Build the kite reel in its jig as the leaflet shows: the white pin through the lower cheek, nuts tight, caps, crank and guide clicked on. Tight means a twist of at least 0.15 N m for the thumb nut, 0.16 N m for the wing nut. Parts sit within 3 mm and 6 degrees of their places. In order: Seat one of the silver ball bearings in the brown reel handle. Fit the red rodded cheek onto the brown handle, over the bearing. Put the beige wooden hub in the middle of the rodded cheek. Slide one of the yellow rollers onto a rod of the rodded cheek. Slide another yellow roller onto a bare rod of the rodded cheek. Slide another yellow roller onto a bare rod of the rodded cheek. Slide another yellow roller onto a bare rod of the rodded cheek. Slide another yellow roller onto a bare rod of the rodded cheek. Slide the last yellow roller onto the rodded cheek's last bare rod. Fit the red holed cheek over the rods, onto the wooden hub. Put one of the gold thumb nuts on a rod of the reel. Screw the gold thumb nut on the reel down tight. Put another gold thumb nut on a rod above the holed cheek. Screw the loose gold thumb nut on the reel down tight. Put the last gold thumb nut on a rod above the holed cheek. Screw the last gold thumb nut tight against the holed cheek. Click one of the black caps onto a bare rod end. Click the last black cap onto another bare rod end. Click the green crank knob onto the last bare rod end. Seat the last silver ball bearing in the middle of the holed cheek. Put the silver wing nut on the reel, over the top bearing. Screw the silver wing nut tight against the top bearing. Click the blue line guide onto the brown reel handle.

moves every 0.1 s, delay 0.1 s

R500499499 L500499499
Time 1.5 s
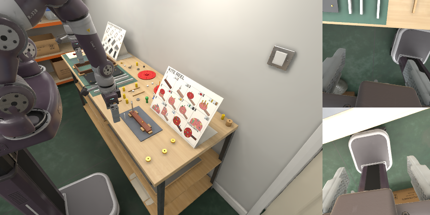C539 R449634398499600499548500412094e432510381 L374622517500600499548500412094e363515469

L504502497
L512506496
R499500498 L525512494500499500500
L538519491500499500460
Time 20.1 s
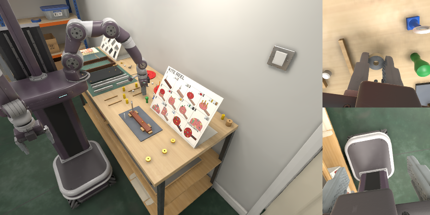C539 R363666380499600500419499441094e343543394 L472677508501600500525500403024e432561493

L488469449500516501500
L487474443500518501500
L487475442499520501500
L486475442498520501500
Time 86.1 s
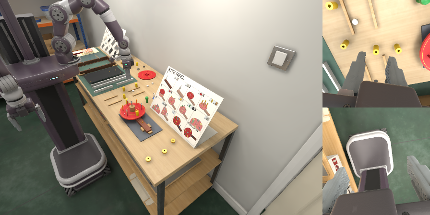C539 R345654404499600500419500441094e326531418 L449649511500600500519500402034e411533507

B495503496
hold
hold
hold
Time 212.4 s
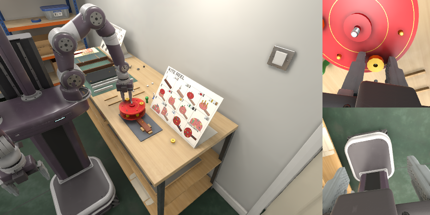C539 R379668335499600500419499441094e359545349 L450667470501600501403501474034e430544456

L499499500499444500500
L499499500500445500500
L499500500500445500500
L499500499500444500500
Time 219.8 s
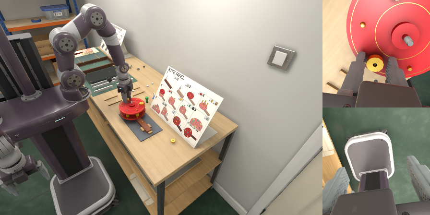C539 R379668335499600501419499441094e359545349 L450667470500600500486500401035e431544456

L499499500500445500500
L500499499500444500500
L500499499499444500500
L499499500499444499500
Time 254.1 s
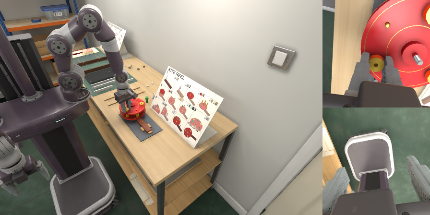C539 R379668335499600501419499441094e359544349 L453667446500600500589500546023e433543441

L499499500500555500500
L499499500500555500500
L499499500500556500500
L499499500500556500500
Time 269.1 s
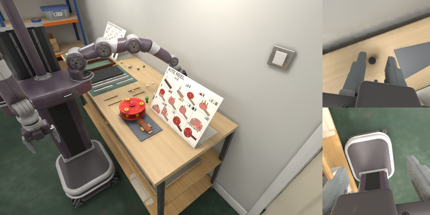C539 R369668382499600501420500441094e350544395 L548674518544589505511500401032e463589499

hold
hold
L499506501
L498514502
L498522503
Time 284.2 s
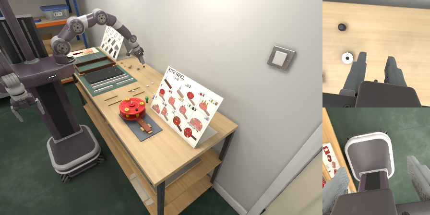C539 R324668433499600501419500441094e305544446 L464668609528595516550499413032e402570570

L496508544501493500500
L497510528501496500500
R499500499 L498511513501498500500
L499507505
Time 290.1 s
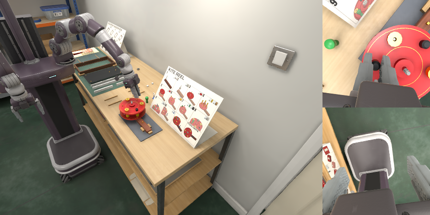C539 R324668432499600501419500441094e305544446 L468661471528595487457500409015e402562502

L495509504
L496508503
L498506501
L499506500
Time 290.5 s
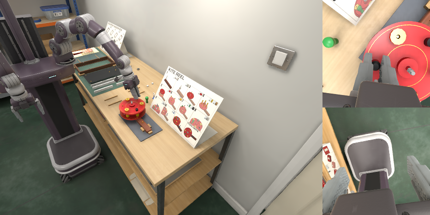C539 R324668432499600501419500441094e305544446 L467664472528595487457500409015e403564502

L499506500
L499503500
hold
hold
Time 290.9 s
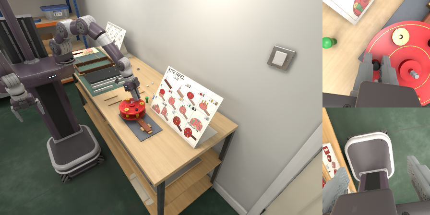C539 R324668432499600501419500441094e305544446 L467667472528595487457500409015e404565502

hold
L499501501
L499503500
L498504500
L498505500
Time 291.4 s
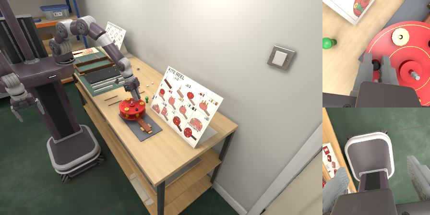C539 R324668433499600501419500441094e305544446 L467667472529595487458500409015e404566501

L498505500
hold
L498501500
L498498500
L498496500
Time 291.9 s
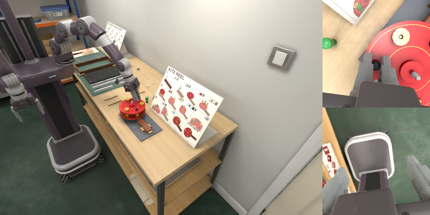C539 R324668432499600501419500441094e305544446 L467668472528595487458500409015e404565502

L498494500
hold
L499496500
L499496500
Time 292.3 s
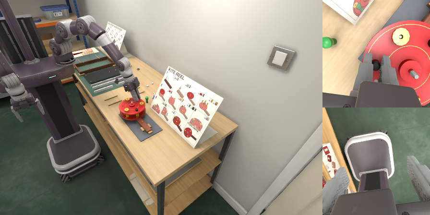C539 R324668432499600501419499441094e305544446 L467667472528595487458500409015e404565501

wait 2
L499498501
L499500501
L498500501
hold
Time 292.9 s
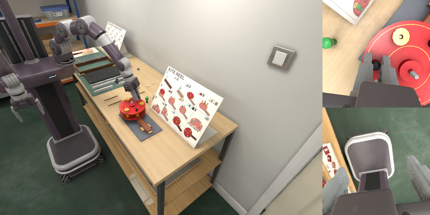C539 R324668432499600501419500441094e305544446 L467667472528595487457500409015e404565502

L498499500
hold
L498499500500501500514
L498499500500501500510
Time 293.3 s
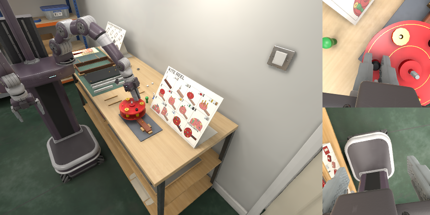C539 R324668432499600501419499441094e305544446 L467667472528595487457500410029e404565502

hold
hold
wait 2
L499491500
L499481501
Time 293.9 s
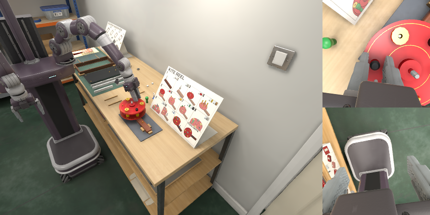C539 R324668432499600501419500441094e305544446 L467667472528595487457500410025e404565502

L499467502500499500500
L502461506501497501500
L511483520502494504500
L519513533502492506515
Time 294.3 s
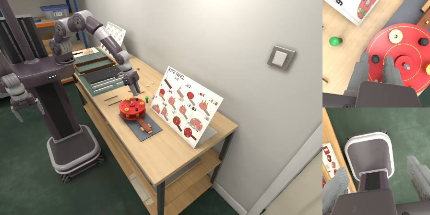C539 R324668432499600501419500441094e305544446 L467655473528595488459500409025e400558504

L523529538503491508500
L521531536503490507500
L516528529502492505500
L510524520501494503500
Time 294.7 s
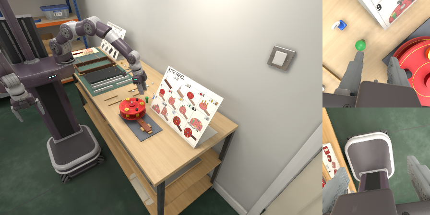C539 R324668432499600501419499441094e305544446 L476665488518598494471500404040e410569509

L504518511
L501512505501499500500
L500505501
hold
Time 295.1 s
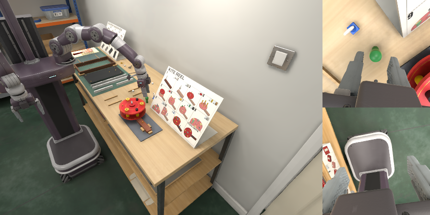C539 R324668432499600501419500441094e305544446 L480673494515599496476500403040e415578511

L498499500
hold
L499500500
L498504500
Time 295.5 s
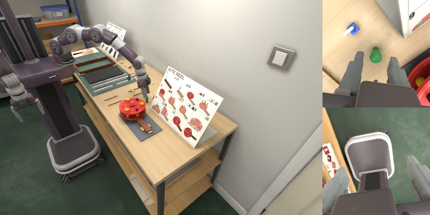C539 R324668432499600501419500441094e305544446 L479674494515599497476500403040e415578511

L497510501
L498516501
L500519500499500500500
L500516500
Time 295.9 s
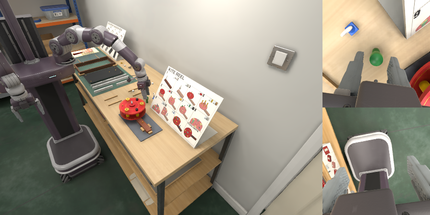C539 R324668432499600501419500441094e305544446 L479680494515599497476500403040e416583510

L500510500
hold
hold
L498498500500500500460
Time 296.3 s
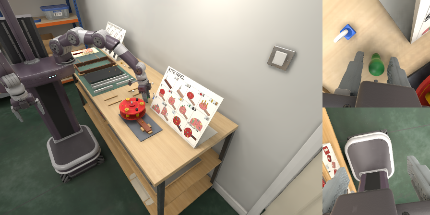C539 R324668432499600501419500441094e305544446 L480684494515599496476500403040e417585510

hold
hold
hold
hold
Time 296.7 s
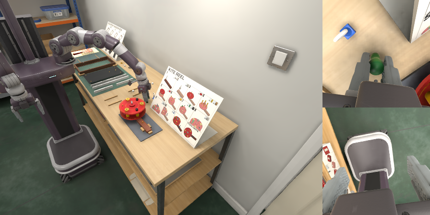C539 R324668432499600501419500441094e305544446 L480684494515599496476500403022e417585510

hold
L499490500
L498478500
L494461497500501500500
L488451492500504500500
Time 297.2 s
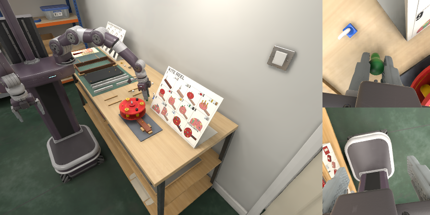C539 R324668432499600501419499441094e305544446 L479675493516599496476499403022e414578511

L476454480500508500500
L465464468500511501500
L459473460501513501500
L458480456500514501500
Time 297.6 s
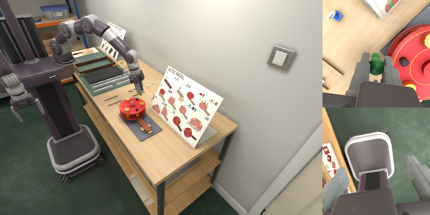C539 R324668432499600501419499441094e305544446 L466659481515599494461500408022e404562505

L459484454499513501500
L460486455500513501500
L465491461500511501500
L471497469499508501500
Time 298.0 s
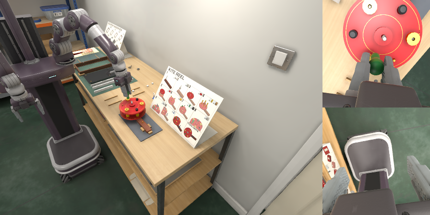C539 R324668432499600501419499441094e305544446 L452654464514599492447500416022e397556499

L483505482
L493510494
L498507499500501500500
L499502500
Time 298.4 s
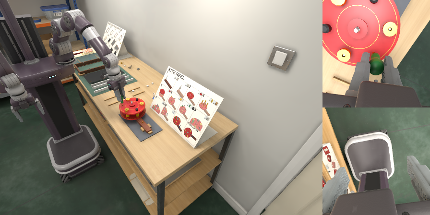C539 R324668432499600501419500441094e305544446 L446657457512599490442499418022e393556495

hold
hold
L498503502
L497507504
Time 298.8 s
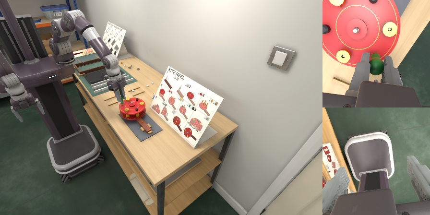C539 R324668432499600501419500441094e305544446 L446657457513599490442500419022e394557494

L498508503
L499506501
L499506501
L498506501
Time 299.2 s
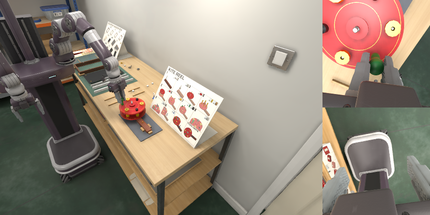C539 R324668432499600501419500441094e305544446 L446661458513599490442500419022e395559494

L498504500
L499501500
hold
hold
Re499500500 L499501500e504499498
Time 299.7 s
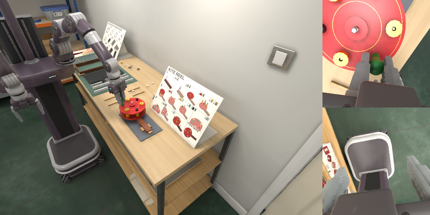C539 R324668432499600501419500441094e305544446 L445662458513599491442500419022e395559494

L499503500
L499504501
L499505501
hold
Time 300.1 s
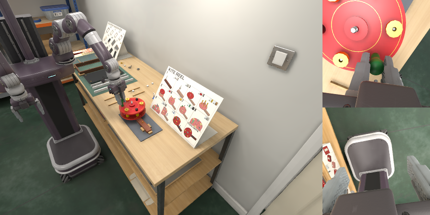C539 R323668432499600501419500441094e305544446 L445663458513599490442499419022e396559493

hold
L501501501
L500498501
L500495501
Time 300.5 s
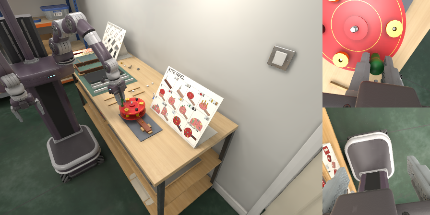C539 R324668432499600501419500441094e305544446 L445663458513599490442500419022e396559493

L499494501
hold
L499495501
hold
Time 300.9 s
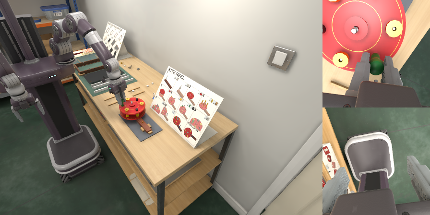C539 R324668432499600501419499441094e305544446 L446663458512599490442499419022e396559493

hold
hold
L498498500
L498500500
L499500500
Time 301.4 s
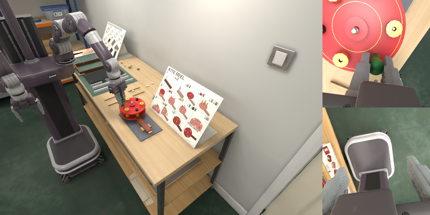C539 R324668432499600501419499441094e305544446 L446663458512599490442499419022e396559493

L499499500
hold
hold
L499499500500500500515
L499499500500500500511
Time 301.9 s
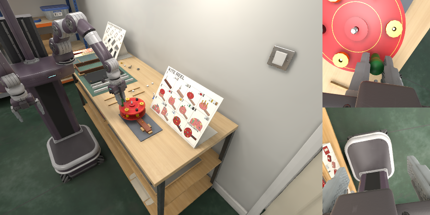C539 R324668432499600501419500441094e305544446 L445663458512599490442499419023e396559493

hold
hold
hold
hold
L499490501
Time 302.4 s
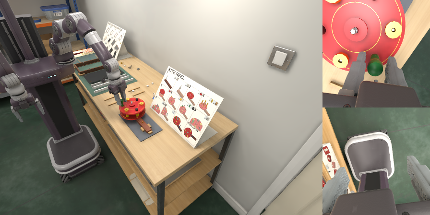C539 R324668432499600501419500441094e305544446 L446663458512599490442499419033e396559493

L499478502
L499465508500499500500
L499460517
L500475535500498500500
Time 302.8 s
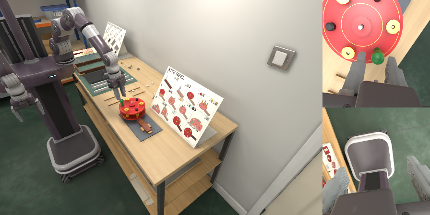C539 R324668432499600501419500441094e305544446 L446650461513599490443499418033e392551498

L502495553500497500500
L503505561500497500500
L503508562501496500500
L502509562501496500500
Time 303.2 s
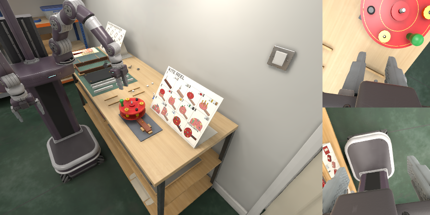C539 R324668432499600501419500441094e305544446 L447650482513599490446499416033e391546507

L502509562501496500500
L501509562501495500500
L501508562501495500500
L502509562501495500500
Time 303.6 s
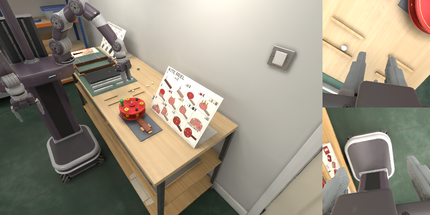C539 R324668432499600501419500441094e305544446 L448654512514599491452499412033e394545523

L502509562501495500500
L501509562502495500500
L501509563502494500500
L502509562501495500500
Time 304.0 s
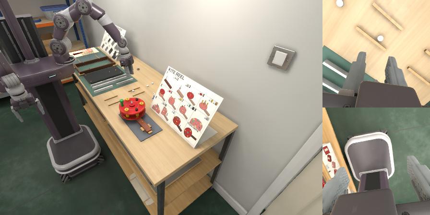C539 R324668432499600501419500441094e305544446 L449658535514599492458499409033e396547534

L502509562501495499500
L502508563501495499500
L501508563501495500500
L501509562502495500500
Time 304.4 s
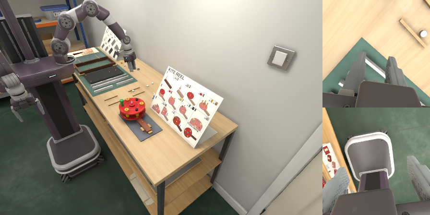C539 R324668433499600501419500441094e305544446 L450662565514599493465498406033e398554552

L501509562502495500500
L502509562501495500500
L502509562501496499500
L501509562501496499500
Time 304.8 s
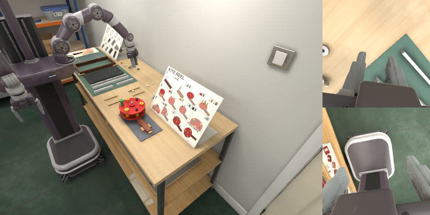C539 R324668433499600501419500441094e305544446 L451667591515599494471499404033e399563566

L501509560501496500500
L501509552501497500500
L500510541501498499500
L500511526502498499500
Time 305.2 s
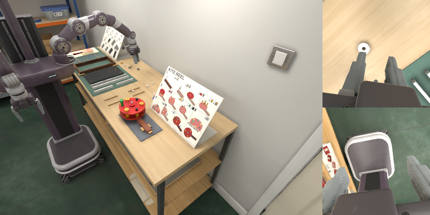C539 R324668433499600501419500441094e305544446 L451671614515599495475498403033e399576579

L500511512
L499506504
L499501501
hold
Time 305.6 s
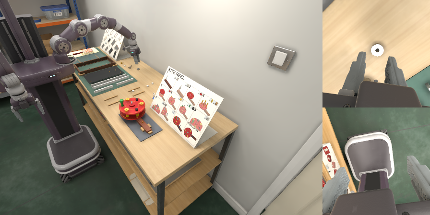C539 R324668433499600501419500441094e305544446 L451674617515599496476500403033e399579580

hold
hold
hold
L500500499
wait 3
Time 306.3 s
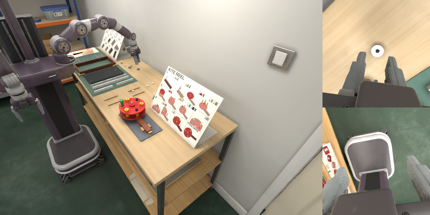C539 R324668433499600500419499441094e305544446 L452675617515599497476500403033e399579580

L500506498
L501516496
L502525497
L503528498
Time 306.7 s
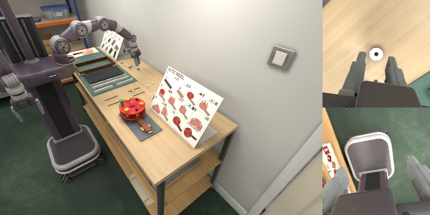C539 R324668433499600501419500441094e305544446 L452681616515599496476500403033e401584580

L502522498
L500514499
L499506499
hold
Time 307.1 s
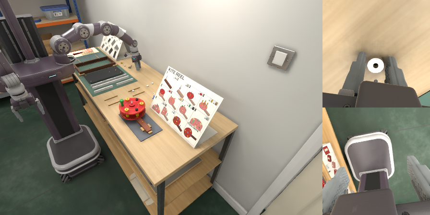C539 R324668433499600500419500441094e305544446 L453689616515599496476500403033e402590581

hold
L500499500500500500467
hold
hold
